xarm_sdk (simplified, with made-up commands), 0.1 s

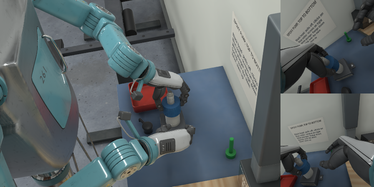R 408 -107 173, 22 79 -57, 97 -26 0, 20, tips 15 22 125, 16 71 125, 6 44 74. L 411 16 128, 0 -1 -100, -99 -17 0, 44, tips 15 -16 124, 21 -75 125, 4 -74 125. Camera 337 -719 955, -1 70 -72, 98 -12 -13
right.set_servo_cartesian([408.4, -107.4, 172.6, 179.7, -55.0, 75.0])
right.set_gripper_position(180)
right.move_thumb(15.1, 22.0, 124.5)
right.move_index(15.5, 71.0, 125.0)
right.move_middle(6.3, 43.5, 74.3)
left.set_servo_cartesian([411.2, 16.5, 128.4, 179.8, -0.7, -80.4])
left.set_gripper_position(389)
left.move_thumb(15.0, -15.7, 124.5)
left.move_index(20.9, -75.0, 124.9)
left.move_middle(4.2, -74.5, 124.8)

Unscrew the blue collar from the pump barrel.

right.set_servo_cartesian([408.6, -108.3, 172.5, 179.8, -55.1, 75.0])
right.set_gripper_position(181)
right.move_thumb(15.3, 21.5, 124.4)
right.move_index(15.2, 70.7, 125.3)
right.move_middle(6.2, 43.5, 75.1)
left.set_servo_cartesian([410.0, 12.2, 128.5, 179.6, -0.2, -56.4])
left.set_gripper_position(260)
left.move_thumb(21.5, -50.8, 114.4)
left.move_index(20.2, -52.7, 119.0)
left.move_middle(4.9, -62.1, 121.1)
